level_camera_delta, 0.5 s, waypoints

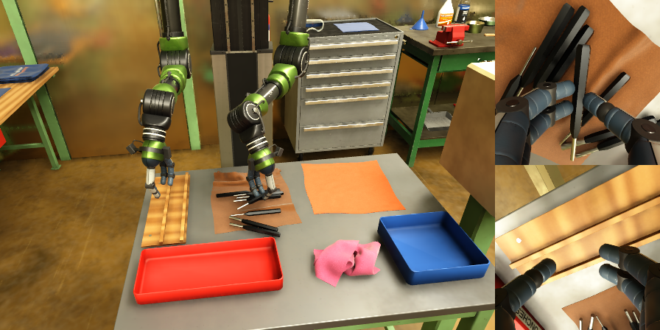R -268 608 845, 1 100 0, 25 0 97, 44, tips 0 -31 146, 12 30 147, -12 30 147. L 18 663 871, 0 100 -1, 61 -1 -79, 8, tips 0 14 145, 12 -11 147, -12 -11 146. Base. Camera 1560, -2 54 84, 100 4 0

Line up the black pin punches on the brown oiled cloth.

R500500500500500500501t500500500i500500500m500500500 L485498503497452500492t500490496i500509496m500508497 B500500500
